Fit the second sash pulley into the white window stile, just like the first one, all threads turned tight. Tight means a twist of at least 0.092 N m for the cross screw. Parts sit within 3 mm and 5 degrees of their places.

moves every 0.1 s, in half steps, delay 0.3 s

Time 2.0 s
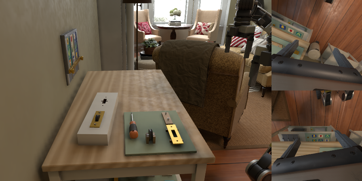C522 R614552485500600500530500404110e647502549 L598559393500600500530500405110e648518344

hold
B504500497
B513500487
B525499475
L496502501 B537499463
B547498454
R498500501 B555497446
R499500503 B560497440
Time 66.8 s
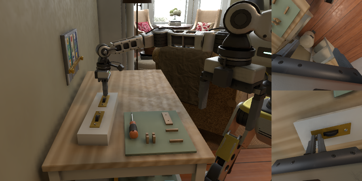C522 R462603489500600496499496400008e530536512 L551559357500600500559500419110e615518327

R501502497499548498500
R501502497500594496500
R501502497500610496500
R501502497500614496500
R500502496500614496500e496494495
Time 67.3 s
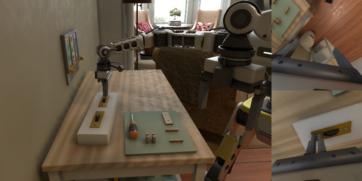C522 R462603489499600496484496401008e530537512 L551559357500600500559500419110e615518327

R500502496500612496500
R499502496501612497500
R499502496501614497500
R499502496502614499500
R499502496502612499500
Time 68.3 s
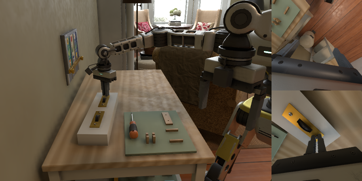C522 R462604489500600500424500565008e530535511 L551559357500600500559500419110e615518327

R497502497500612500500
R497502497500612500500
R497502499500614500500e499494496
R497502499500614500500
R497502499501614502500
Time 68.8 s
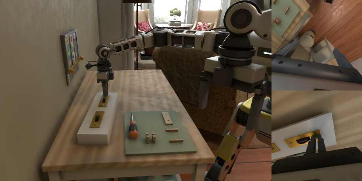C522 R462604489500600500521500598008e529536511 L551559357500600500559500419110e615518327

R497502499501614502500
R498502501500614500500
R498502501500612500500
R498502501500612500500
R500502500500614500500e499492498 Le501500502
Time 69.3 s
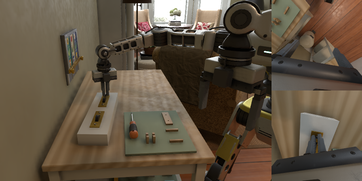C522 R462604489500600500596500528008e529535511 L551559357500600500559500419110e615518326

R500502500500606500500
R500502500500564500500
R500502500500522500500
hold
hold
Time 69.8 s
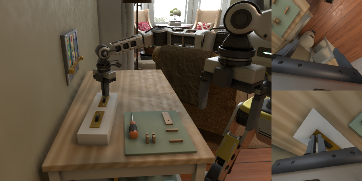C522 R462604489500600500572500431008e529534510 L551559357500600500559500419110e615518327

R500502500500500500510
R500502500500500500509
hold
hold
R500498500500492500500
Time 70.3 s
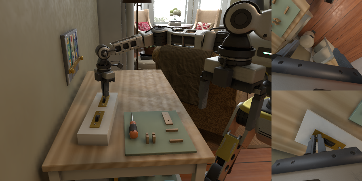C522 R462604489500600500565500424015e529534510 L551559357500600500559500419110e615518327

R500496500500452500500
R500496500500410500500
R498498501500390500500
R498500501500388500500
R500500500500388500500
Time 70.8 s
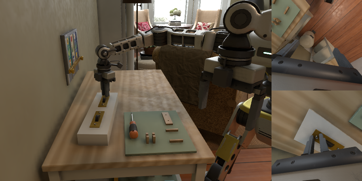C522 R462604489500600500576500435017e529534510 L551559357500600500559500419110e615518327

R500500500500386500500
R500500500500386500500e502498499
R499500498500388500500 Le497508499
R499500498500388500500
R500500500500388500500
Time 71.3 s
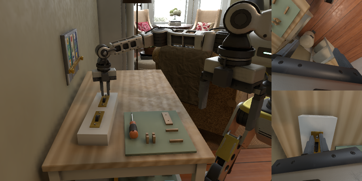C522 R462603489500600500594500534017e529535510 L551559357500600500559500419110e615518327

R500500500500388500500
R500500500498388501500
R500500500498386501500
R500500500501386502500e501496502 Le502500499
R501500497501388502500
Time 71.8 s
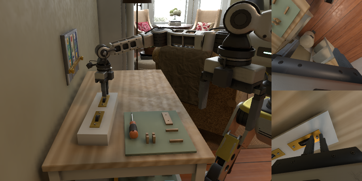C522 R462603489500600500515500599017e529535510 L551559357500600500559500419110e615519327

R501500497500388500500
R501500502500388500500
R501500502500388500500
R500500500500388500500
R500500500500388500500
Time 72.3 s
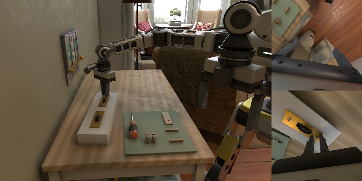C522 R462603489500600500420500560017e530535511 L551559357500600500559500419110e615519327

R500500500500386500500e498496501
R501500502500386500500
R500500500500388500500
R500502500500388500500
R500500500501388502500
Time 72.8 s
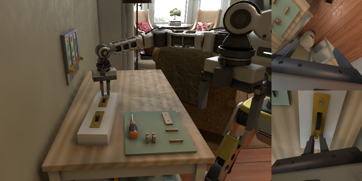C522 R462603489500600500409500458017e530536511 L551559357500600500559500419110e615518327

R500498500501396502500
R500500500500434500500
hold
hold
R500500500500500500500
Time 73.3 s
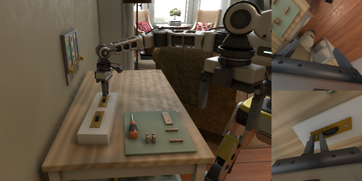C522 R462603489499600500490500400017e530536511 L551559357500600500559500419110e615518326

hold
hold
R500500500500500500483
hold
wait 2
R499500498500508500500
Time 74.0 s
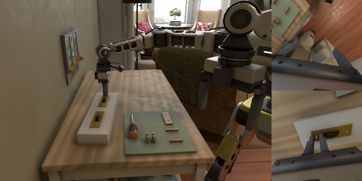C522 R462603489500600500501500400008e530537511 L551559357500600500559500419110e615518326

R499500498500548500500
R499500498500590500500e499494498 Le501500502
R499500498500608500500
R499500498500612500500
R499500498498614501500
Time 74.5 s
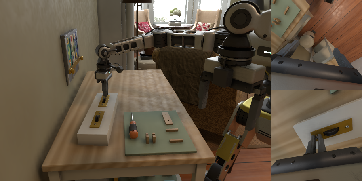C522 R462603489500600500476500403008e530537511 L551559357500600500559500419110e615518326

R499500498498612501500
R499500498500612500500
R499500496500612500500e500496496
R499500496498612501500
R499500496498612501500
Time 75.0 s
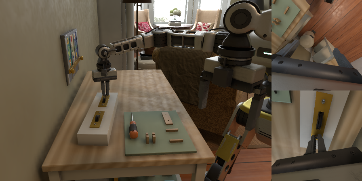C522 R462604489500600500403500474008e530536511 L551559357500600500559500419110e615518327

R499500496498614501500
R497500497500614500500
R497500497500612500500e499494496 Le500502500
R497500497498612501500
R497500499499612503500
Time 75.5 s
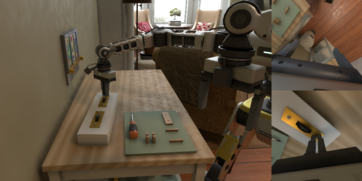C522 R462604489500600500432500573008e530536511 L551559357500600500559500419110e615518327

R497500499501612502500
R497500499500612500500
R497500499500612500500
R497500499500614500500e500494500 Le500502500
R497500499500614500500
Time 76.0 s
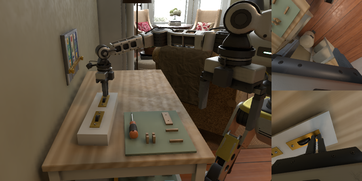C522 R462604489500600500531500595008e529535510 L551559357500600500559500419110e615518327

R498500501500612500500
R500500500501612502500
R500500500501612502500
R500500500498612501500
R500500500498614501500e499494498
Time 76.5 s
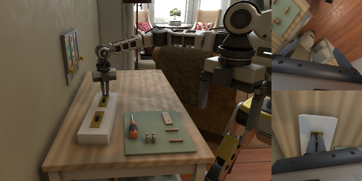C522 R462604489500600500600500508008e529535510 L551559357500600500559500419110e615518327

R500500500500606500500
R500500500500566500500
hold
hold
hold
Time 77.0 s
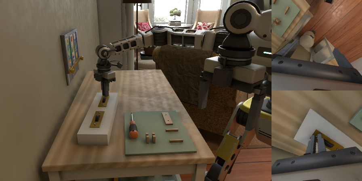C522 R462604489500600500568500427008e529534510 L551559357500600500559500419110e615518327

R500500500500500500510
R500500500500500500509
hold
hold
R500500500500474500500
R500500500500428500500
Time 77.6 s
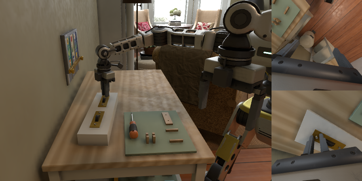C522 R462604489500600500565500424017e529534510 L551559357500600500559500419110e615518327

R501500502500398500500
R500500500500390500500
R500500500500388500500
R499500498500388500500
R498500501501388502500
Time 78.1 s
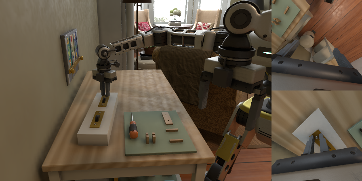C522 R462604489500600499592500461017e530535511 L551559357500600500559500419110e615518327

R499500498501386502500e499494498 Le502500499
R500500500500386500500
R499498498500388500500
R500500500500388500500
R500500500500388500500
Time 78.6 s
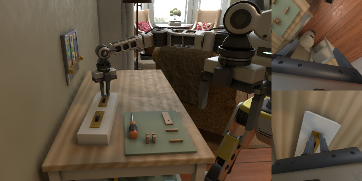C522 R462604489500600500578500562017e529535510 L551559357500600500559500419110e615518327

R500500500501388502500
R500500500501386502500
R500500500500386500500
R502500499500388500500
R502500499500388500500e499496498 Le500500500
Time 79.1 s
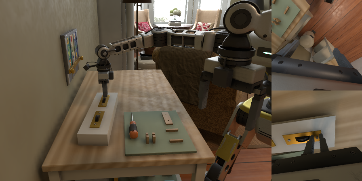C522 R462604489500600500483500599017e529535510 L551559357500600500559500419110e615518327

R500500500500388500500
R499500498500388500500
R500500500500388500500
R501500502500388500500
R501500502500388500500
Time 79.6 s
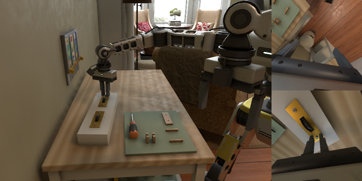C522 R462604489500600499405500532017e530535511 L551559357500600500559500419110e615518327

R500500500500386500500
R500500500500386500500
R500502500500388500500e499496503
R500500500500388500500
R500498500500412500500
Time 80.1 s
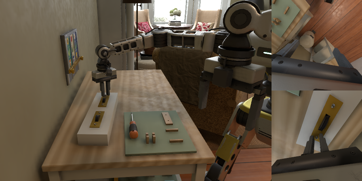C522 R462604489500600499427500432017e530537511 L551559357500600500559500419110e615518327

R500500500500458500500
hold
hold
R500500500500500500483
hold
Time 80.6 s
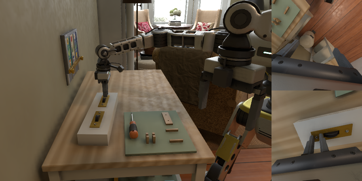C522 R462604489500600500501500400017e530536511 L551559357500600500559500419110e615518327

hold
hold
R500502500500510500500
R500502500500548500500
R499502498500590500500
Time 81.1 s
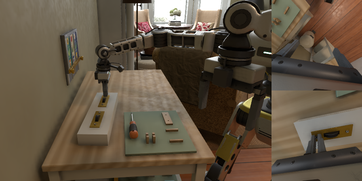C522 R462604489500600500501500400007e530536511 L551559357500600500559500419110e615518327

R499502498500608500500
R499502498500612500500
R499502498500612500500e498494501
R499502498500612500500
R499502498498612501500
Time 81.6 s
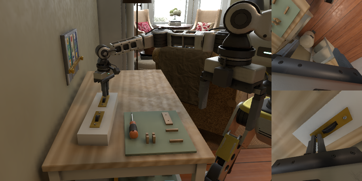C522 R462604489500600500447500415007e530537511 L551559357500600500559500419110e615518327

R499502498498614501500
R499502498500614500500
R499502498500612500500
R499502498500612500500e499494498 Le500502500
R499502498500612500500
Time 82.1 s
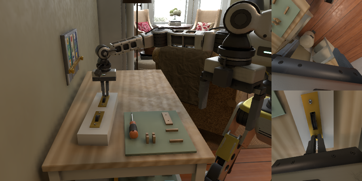C522 R462604489500600500400500506007e530536511 L551559357500600500559500419110e615518327

R499502498500612500500
R499502498498612501500
R499502498498612501500
R499502498500614500500
R499502498500614500500
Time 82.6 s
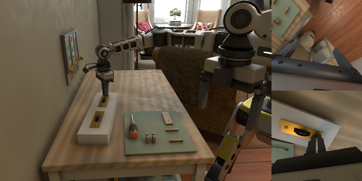C522 R462604489500600500458500591007e529535510 L551559357500600500559500419110e615518327

R499502498498612501500e499494498 Le500502500
R499502498498612501500
R499502498500612500500
R500502500500612500500
R500502500500612500500
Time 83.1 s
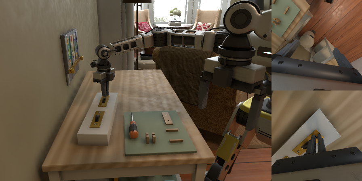C522 R462604489500600500568500573007e529535510 L551559357500600500559500419110e615519327

R500502500498612501500
R500502500498614501500
R500502500499614498500e499494496 Le502500499
R500502500499604498500
R499502498500564500500
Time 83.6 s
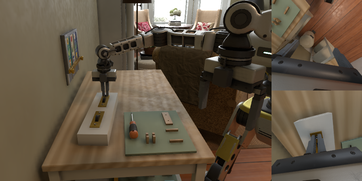C522 R462604489500600500599500486007e530535511 L551559357500600500559500419110e615519327

R500502500500524500500
hold
hold
R500502500500498500510
hold
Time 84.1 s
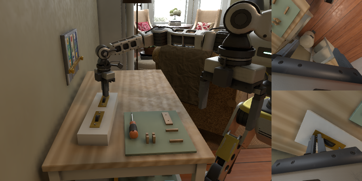C522 R462604489500600500565500424007e529534510 L551559357500600500559500419110e615518327

hold
hold
R500498500500492500500
R500500500500454500500
R500500500500412500500
